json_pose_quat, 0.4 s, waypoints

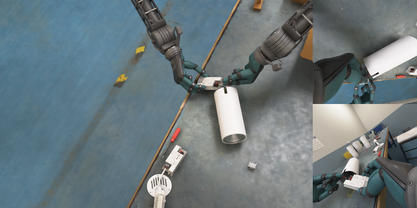R 466 209 32, -5 93 -35, 100 6 2, 34, tips 15 21 124, 24 70 125, 6 70 125, -10 44 56. L 463 293 80, 58 -78 -23, 14 -18 97, 0, tips 11 -42 125, 17 -50 125, 7 -44 68, -10 -41 60. Base. Camera 1242 498 1352, -42 -27 -87, -42 90 -8
{"right": {"position": [0.466, 0.209, 0.032], "rotation": [0.408, -0.559, -0.603, -0.397], "gripper": 0.034, "thumb": [0.015, 0.021, 0.124], "index": [0.024, 0.070, 0.125], "middle": [0.006, 0.070, 0.125], "ring": [-0.010, 0.044, 0.056]}, "left": {"position": [0.463, 0.293, 0.080], "rotation": [0.591, 0.744, 0.246, 0.194], "gripper": 0.000, "thumb": [0.011, -0.042, 0.125], "index": [0.017, -0.050, 0.125], "middle": [0.007, -0.044, 0.068], "ring": [-0.010, -0.041, 0.060]}, "base": [0.000, 0.000, 0.000]}

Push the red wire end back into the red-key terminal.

{"right": {"position": [0.465, 0.209, 0.032], "gripper": 0.019, "thumb": [0.019, 0.059, 0.110], "index": [0.021, 0.049, 0.118], "middle": [0.006, 0.052, 0.118]}, "left": {"position": [0.465, 0.292, 0.075], "thumb": [0.015, -0.049, 0.123], "index": [0.018, -0.045, 0.124], "middle": [0.007, -0.044, 0.067]}}
